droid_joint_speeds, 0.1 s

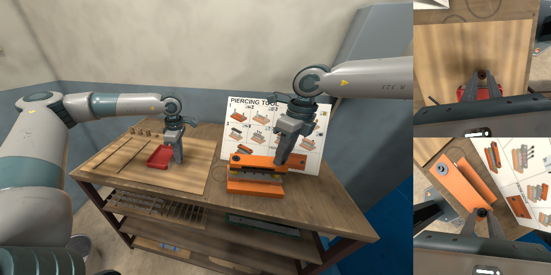R joints 121 24 -108 101 -63 81 16, 563 -74 134, -1 0 -100, 82 -57 0, 29. L joints 108 58 -103 117 -81 88 -18, 527 321 36, 0 0 -100, -97 -25 0, 23. Torso joints 578. Base. Head 22 33. Camera 137 36 463, 77 30 -55, 37 -93 0

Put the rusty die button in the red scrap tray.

[0.25, -0.09, -0.36, -0.01, 0.24, -0.27, 2.06, 1.00, 0.00, 0.00, 0.00, 0.00, 0.00, 0.00, 0.00, 1.00, -0.001, 0.000, 0.000, 0.00, 0.00, 0.00]
